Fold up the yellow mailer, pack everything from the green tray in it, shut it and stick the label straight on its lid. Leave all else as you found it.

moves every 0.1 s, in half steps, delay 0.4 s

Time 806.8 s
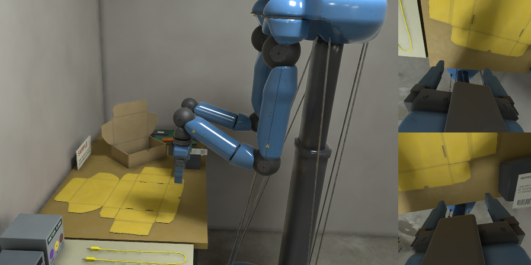C520 R497673627500600493506507600094e576628627 L492660550496600508507492599094e565628520

R460546493 L462574494500502497500
R453554493500502500500 L453586493498502496500
R454554491 L452586491
R457556491 L454586488500500497500
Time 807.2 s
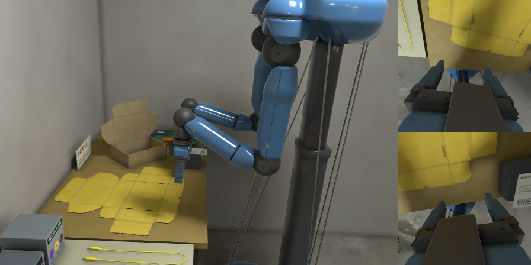C520 R496673626500600493506507600094e576628627 L491661550496600509507492599094e565628520

R463556490 L457586488500502497500
R473558493 L467588491
R484558495499502502500 L481586496
R493536500 L491552498
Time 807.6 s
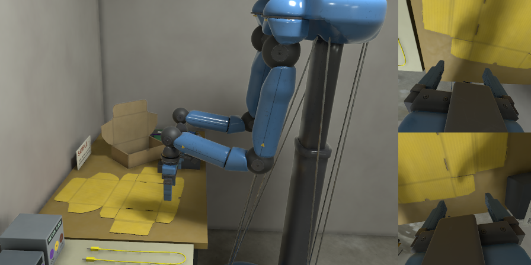C520 R486686625500600493507507599094e568628627 L481680548499600507507493599094e559628522

R499512502 L497516500
hold
hold
hold
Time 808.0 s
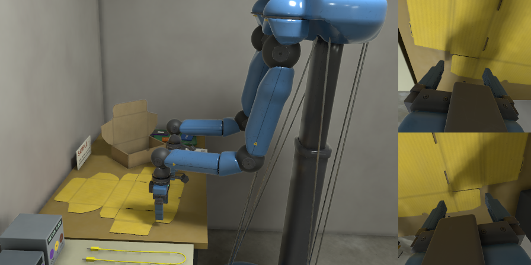C520 R481698623500600493508507599094e561628627 L475698546501600507508493599094e552627523

L501500498498500499500
R501506498 L500506503
R502520497 L500518507
R502528497 L501528508500502500500
